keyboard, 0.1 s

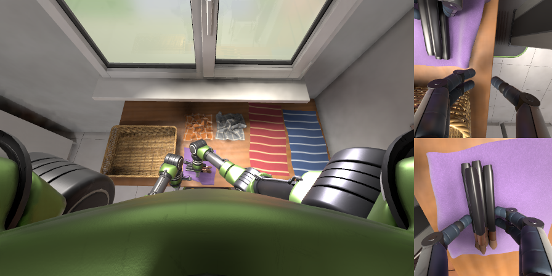R -52 1008 181, 0 100 0, 10 0 99, 39, tips 0 -29 145, 12 28 146, -12 28 146. L -166 970 94, 0 100 -1, -7 -1 -100, 28, tips 0 23 145, 12 -22 147, -12 -22 147. Base. Head 0 69. Camera 1027, 0 93 36, 100 0 0

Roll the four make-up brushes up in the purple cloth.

R> w4 q1 x15
